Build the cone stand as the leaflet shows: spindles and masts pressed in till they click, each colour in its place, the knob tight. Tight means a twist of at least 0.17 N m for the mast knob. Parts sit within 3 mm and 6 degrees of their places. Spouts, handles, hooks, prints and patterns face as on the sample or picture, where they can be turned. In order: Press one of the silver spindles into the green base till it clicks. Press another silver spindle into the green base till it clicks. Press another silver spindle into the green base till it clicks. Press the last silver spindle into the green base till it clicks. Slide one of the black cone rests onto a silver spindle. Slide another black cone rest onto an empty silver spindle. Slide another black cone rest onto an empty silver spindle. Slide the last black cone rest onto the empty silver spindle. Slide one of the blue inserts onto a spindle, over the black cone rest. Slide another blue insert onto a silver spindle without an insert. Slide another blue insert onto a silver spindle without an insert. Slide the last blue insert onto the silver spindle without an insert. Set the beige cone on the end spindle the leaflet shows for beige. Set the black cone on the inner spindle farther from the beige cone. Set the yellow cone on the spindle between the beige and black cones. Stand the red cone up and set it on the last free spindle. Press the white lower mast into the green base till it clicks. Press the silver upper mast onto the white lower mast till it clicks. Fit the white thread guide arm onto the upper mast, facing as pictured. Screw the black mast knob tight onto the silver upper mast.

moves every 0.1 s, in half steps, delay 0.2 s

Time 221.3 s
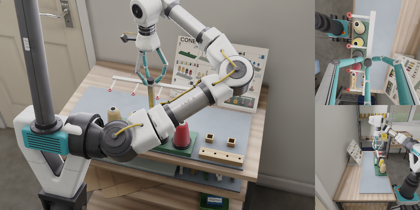C542 R486708514500600500549500587033t500477700i519511700m480511700e550665461

R497496497500358500500e503506497
R496498499500382500500
R497498500500424500500
hold
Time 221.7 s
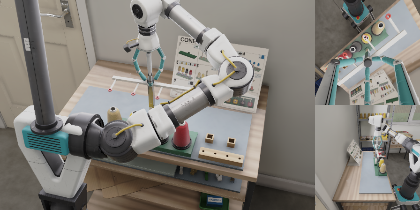C542 R486708514500600500476500597033t500477700i519511700m480511700e550665461

hold
R496498499501496499500
hold
hold
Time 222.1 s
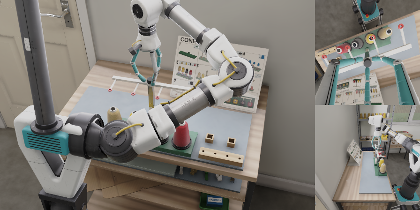C542 R486708514500600500461500592033t500477700i519511700m480511700e550666462

R499496499500504500500t500504500i497499500m503498500
R499498499500510500500t500506500i495497500m505497500
R499498499500526500500t500506500m505497500
R497498497500546500500t500506500i495497500m505497500
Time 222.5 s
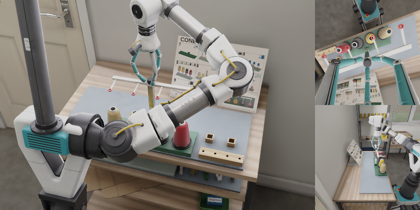C542 R486708514500600500462500593027t500481700i517510700m482510700e550666462

R496498499500580500500t500502499i499499499m502499499e501490487
R496498499500608500500t500508497i490495496m510493496
R496498499500628500500t500515494i481490492m519488492
R497496497500636500500t500521492i474487489m525484489e501484482
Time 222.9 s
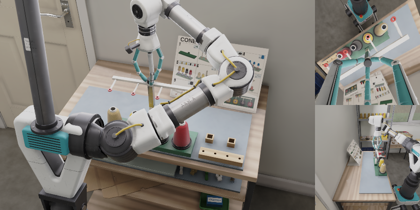C542 R486708514500600500497500600022t500483700i515508699m485509700e550664461

R499496499500640500500
R499496499500642500500t500513496i483492494m517488493
R499496499501642499500t500512496i482492494e499480482
R499496499501642499500t500513496i481492493m518487492
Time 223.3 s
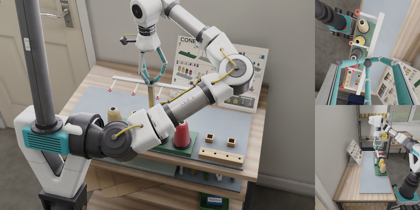C542 R486708514500600500567500574020t500485699i515507699m486510699e549661459

R497496497501642499500t500516495i478491492m520485491
R497496497500642500500t500518494i476490490m522484490e499482482
R497496497500642500500i474489489m523483489
R499496496500642500500
